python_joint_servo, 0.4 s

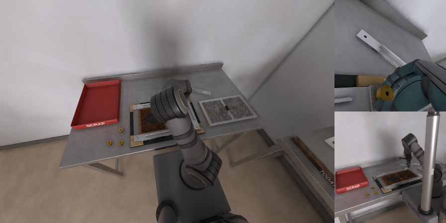R joints -44 37 -58 111 18 20 29, 521 -97 37, -1 1 -100, 70 -71 -1, 21, tips 14 22 104, 20 56 105, 5 56 105. Torso joints 523. Base. Head -12 54. Camera 11 145 630, 57 -12 -81, -20 -98 0
arm.servo_j([-0.761, 0.652, -1.013, 1.934, 0.316, 0.346, 0.514])
arm.gripper.move(0.021)
arm.move_thumb(0.014, 0.022, 0.104)
arm.move_index(0.020, 0.056, 0.105)
arm.move_middle(0.005, 0.056, 0.105)
torso.move(0.523)
base.move(0.000, 0.000, 0.000)
head.move(-0.202, 0.950)

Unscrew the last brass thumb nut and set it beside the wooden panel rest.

arm.servo_j([-0.631, 0.515, -0.873, 1.982, 0.281, 0.244, 0.300])
arm.gripper.move(0.006)
arm.move_thumb(0.013, 0.032, 0.102)
arm.move_index(0.019, 0.050, 0.104)
arm.move_middle(0.005, 0.049, 0.103)
head.move(-0.203, 0.949)
